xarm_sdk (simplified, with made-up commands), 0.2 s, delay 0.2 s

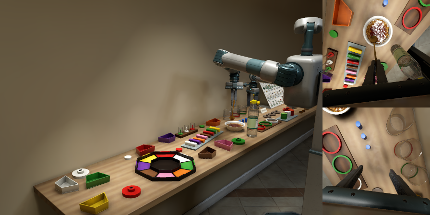R 597 -417 122, 0 0 -100, 86 -51 0, 94. L 544 -30 218, -17 24 -96, -81 -59 -1, 6. Base. Camera -574 1843 764, 69 -68 -26, -71 -71 -1
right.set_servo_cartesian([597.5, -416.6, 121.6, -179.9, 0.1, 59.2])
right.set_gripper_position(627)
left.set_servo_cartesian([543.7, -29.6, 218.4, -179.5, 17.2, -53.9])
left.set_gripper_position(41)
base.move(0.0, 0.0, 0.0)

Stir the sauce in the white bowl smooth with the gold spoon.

right.set_servo_cartesian([597.4, -415.9, 122.2, -179.9, 0.1, 59.3])
left.set_servo_cartesian([538.4, -65.5, 219.5, -180.1, 19.9, -56.9])
left.set_gripper_position(0)
base.move(0.0, -0.1, 0.0)
